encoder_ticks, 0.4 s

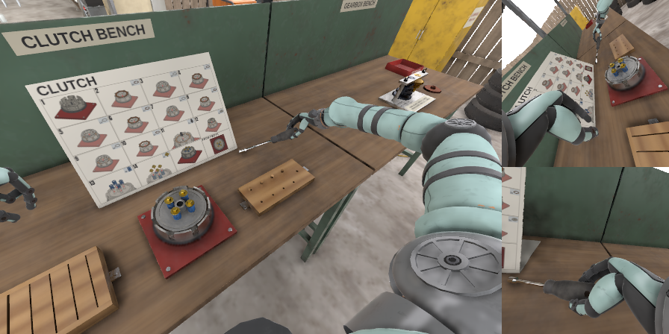R joints 54 80 -66 64 137 -31 14, 592 -497 86, 21 51 -84, 92 -38 0, 27, tips 13 18 104, 20 58 105, 6 57 105. L joints 64 72 -42 114 112 -76 25, 474 183 222, 0 0 -100, -62 78 0, 5, tips 13 -27 105, 13 -52 106, 6 -37 62. Torso joints 270. Base. Head -29 41. Camera 118 -42 550, 60 -37 -71, -48 -87 5
2660,2955,1291,2781,3608,1695,2210,27,13,18,104,20,58,105,6,57,105,2778,2871,1566,3347,3322,1178,2334,5,13,-27,105,13,-52,106,6,-37,62,270,0,0,2048,1716,2509

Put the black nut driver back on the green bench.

2660,2927,1245,2758,3525,1732,2222,13,14,25,103,19,53,104,6,55,104,2778,2872,1566,3347,3322,1178,2334,5,13,-28,105,13,-52,106,5,-37,62,270,0,0,2048,1716,2509
